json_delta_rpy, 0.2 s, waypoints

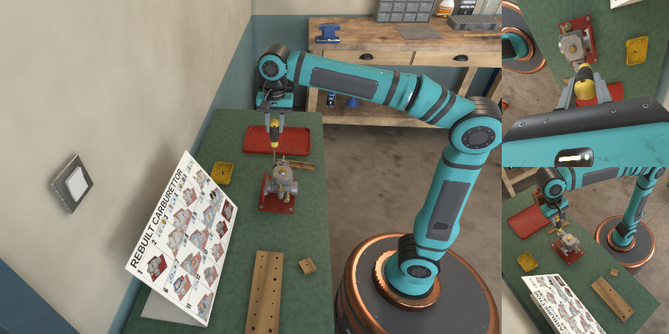R 635 48 284, 0 0 -100, 96 27 0, 31. Camera 338 846 871, 33 -67 -66, -91 -41 -4

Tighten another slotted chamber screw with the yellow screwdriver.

{"arm": {"position": {"x": -1.2, "y": 0.5, "z": -0.6}, "rotation": {"roll": 0.0, "pitch": 0.0, "yaw": -32.2}, "grip": 0.20}}
